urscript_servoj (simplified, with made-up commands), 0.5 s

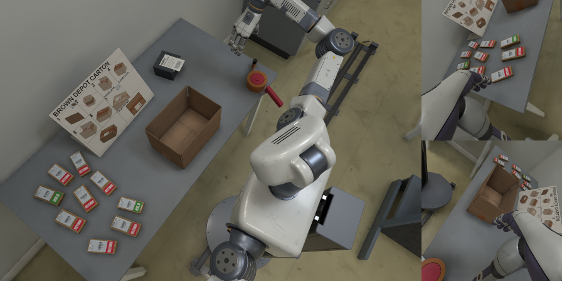R joints 34 95 -20 86 121 -100 -76, 380 -546 377, -4 -16 -99, 23 96 -17, 96, tips 15 -12 123, 21 106 124, 4 107 125, -12 107 122, -28 104 102. L joints 62 98 -76 88 127 -63 -72, 403 556 220, -3 4 -100, -64 76 5, 96, tips 15 12 123, 21 -106 124, 4 -106 125, -13 -107 122, -28 -104 102. Torso joints 753. Base. Camera 151 245 1227, 16 -36 -92, -88 -48 3
right: servoj([0.6016, 1.6589, -0.3446, 1.4947, 2.1063, -1.7448, -1.3346])
right: rq_move(0)
right: set_thumb([0.015, -0.012, 0.123])
right: set_index([0.021, 0.106, 0.124])
right: set_middle([0.004, 0.107, 0.125])
right: set_ring([-0.012, 0.107, 0.122])
right: set_little([-0.028, 0.104, 0.102])
left: servoj([1.0886, 1.7040, -1.3194, 1.5309, 2.2164, -1.0937, -1.2482])
left: rq_move(0)
left: set_thumb([0.015, 0.012, 0.123])
left: set_index([0.021, -0.106, 0.124])
left: set_middle([0.004, -0.106, 0.125])
left: set_ring([-0.013, -0.107, 0.122])
left: set_little([-0.028, -0.104, 0.102])
set_torso([0.753])
set_base([0.000, 0.000, 0.0000])

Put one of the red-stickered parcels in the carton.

right: servoj([0.6020, 1.6634, -0.3493, 1.4971, 2.1103, -1.7409, -1.3362])
right: set_thumb([0.015, -0.013, 0.123])
right: set_index([0.021, 0.106, 0.125])
right: set_little([-0.029, 0.104, 0.103])
left: servoj([1.0886, 1.7061, -1.3196, 1.5327, 2.2167, -1.0928, -1.2486])
left: rq_move(1)
left: set_index([0.022, -0.106, 0.124])
left: set_little([-0.028, -0.105, 0.102])
set_base([0.005, 0.041, -0.2407])
